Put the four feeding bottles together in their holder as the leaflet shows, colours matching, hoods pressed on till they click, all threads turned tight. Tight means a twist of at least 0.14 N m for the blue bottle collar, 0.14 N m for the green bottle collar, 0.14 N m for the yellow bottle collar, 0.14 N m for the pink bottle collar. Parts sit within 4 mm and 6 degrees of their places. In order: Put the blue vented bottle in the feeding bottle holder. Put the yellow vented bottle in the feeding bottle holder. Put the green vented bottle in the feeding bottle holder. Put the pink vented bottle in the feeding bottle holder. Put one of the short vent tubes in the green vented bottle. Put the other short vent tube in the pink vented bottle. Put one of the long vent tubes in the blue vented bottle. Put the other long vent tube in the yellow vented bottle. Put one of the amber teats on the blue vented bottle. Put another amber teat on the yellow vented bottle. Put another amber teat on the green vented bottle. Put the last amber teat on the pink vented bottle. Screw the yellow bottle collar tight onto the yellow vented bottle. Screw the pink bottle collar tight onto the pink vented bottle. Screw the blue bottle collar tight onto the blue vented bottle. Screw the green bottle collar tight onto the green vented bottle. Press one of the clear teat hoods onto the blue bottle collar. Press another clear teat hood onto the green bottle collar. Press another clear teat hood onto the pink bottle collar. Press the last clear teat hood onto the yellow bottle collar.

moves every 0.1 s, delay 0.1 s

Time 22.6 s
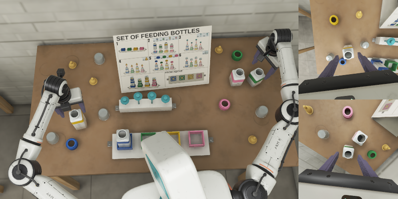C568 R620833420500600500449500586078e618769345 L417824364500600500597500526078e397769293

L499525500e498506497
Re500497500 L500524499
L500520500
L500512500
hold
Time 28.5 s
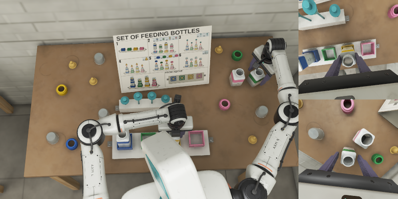C568 R620848420500600500449500586078e618775345 L521836344500600500600500505053e448770326

hold
hold
hold
hold
R500492500 L500493500e498492499
R500479500 L500480501
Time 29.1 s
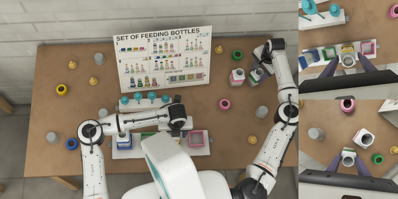C568 R620848420500600500449500586053e618775345 L521836344500600500600500505078e448770326

R500462500 L498468500
R500449499 L494460499
R495442497 L486458500
R487442493499501500500 L476462501
R476449486499502500500 L465472501
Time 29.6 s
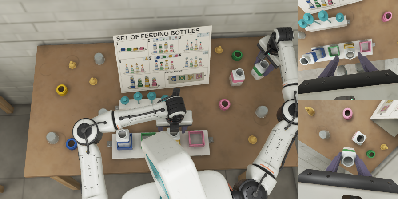C568 R619826419500600500449499586053e618766344 L518819344500600500600500505078e446761325

R464461478500503500500 L457484500
R456474472500504500500e516488486 L453495500e460500485
R450486469499504501500e511492489 L452503500e460503483
R447493468499505501500 L452506501
R447496468499505501500 L452507501
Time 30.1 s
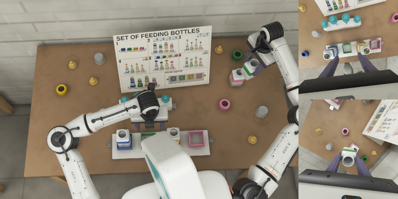C568 R599807407501600501454499589053e624757338 L494811345501600500600499505078e425759317

R447496467499505501500 L452506501
R446496467499505501500 L452506501
R446496467499505501500 L452507501
R446496467498506501500e485490508 L452507501
R446496468499506501500e481488509 L452506500
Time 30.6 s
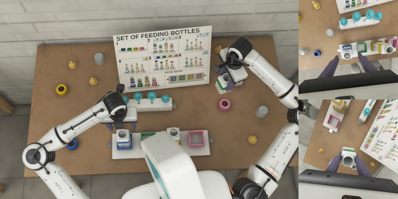C568 R570804389501600501463499593053e622755339 L467815345501600500600499505078e406765304

R446496468499506501500e477489511 L452507500
R446496467499506501500e474489511 L453507501
R446495468499506501500e470487511 L455506501
R447496468499505501500e466486510 L461505501
R447496468500505501500 L470504501
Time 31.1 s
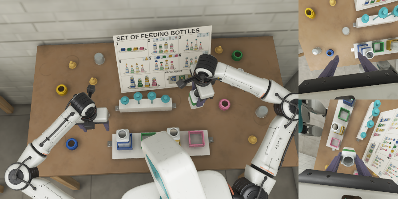C568 R540801371501600500475500597053e608748345 L441818345501600500600499505078e394768289

R447496468500506501500 L482502500
R447495468499506501500 L492500500
R448500469500505501500
R450508469500505501500
R456522473500505501500
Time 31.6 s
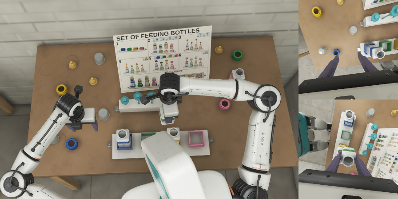C568 R511800353501600500485500599053e585741348 L432819346500600500600500505078e391770285

R466539480500504501500e469509503
R479552488500504501500e480516506
R491558494500503501500e490523509
R498554498499502501500e495523508
R500543500500502501500e498520506
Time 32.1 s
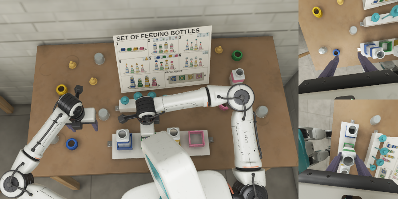C568 R495822343501600500493500600053e569747351 L432819346500600500600500505078e391769285

R500527501e499513504 L500500500
R501511500
hold
R500500501
hold
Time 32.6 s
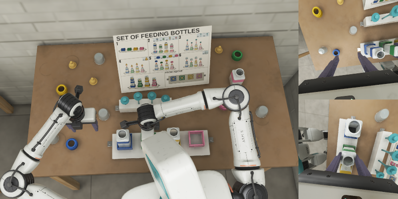C568 R495835343500600500495500600053e568753353 L432819346500600500600500505078e391769285

R500500500
hold
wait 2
R501503500
R501507500
R501510500
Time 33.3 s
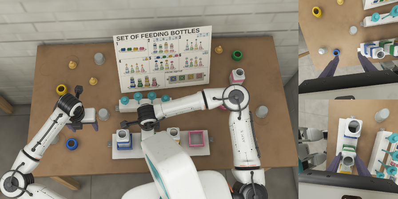C568 R495836343500600500495500600053e568753353 L432819346500600500600500505078e391769285

R500512499
R500515500
R500517500
R500515500
R500511500
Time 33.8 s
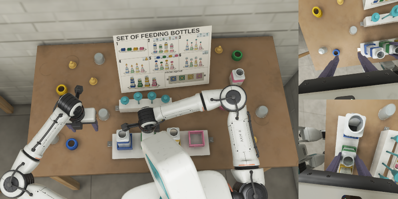C568 R495844343500600500495500600053e567757354 L432819346500600500600500505078e391769285

R500506500
hold
R500500500
hold
R500500500500500500525
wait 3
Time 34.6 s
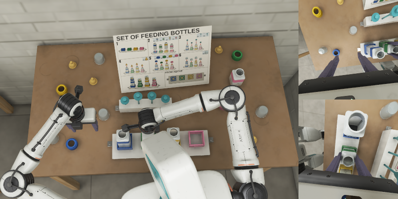C568 R495846343500600500495500600053e567759354 L432819346500600500600500505078e391769285

hold
hold
R500497500
R500482500
R500464500
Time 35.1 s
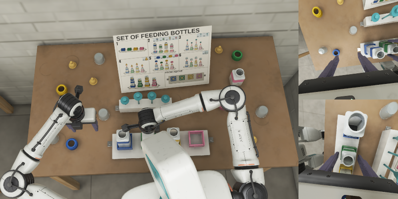C568 R495846343500600500495500600078e567759354 L432819346500600500600500505078e391769285

R503450502
R508444506
R520449515
R532460524
R542479531499499499500e541494496
